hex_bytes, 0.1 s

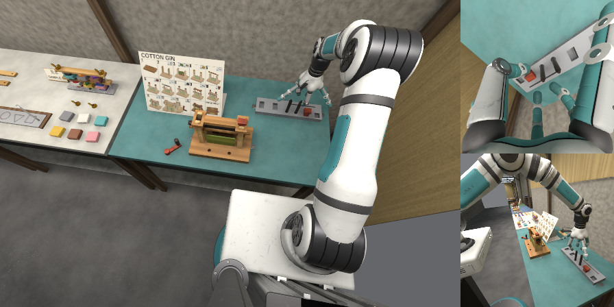R 340 733 638, 0 100 -1, 16 1 99, 48, tips 0 -33 146, 113 -37 129, 19 26 147, -18 26 146, -112 -36 129. Base. Camera 1723, 0 90 43, 100 0 0

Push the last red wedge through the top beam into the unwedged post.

72C8A28C2800800800B21800800800800800800800800800800800800800800800800800800
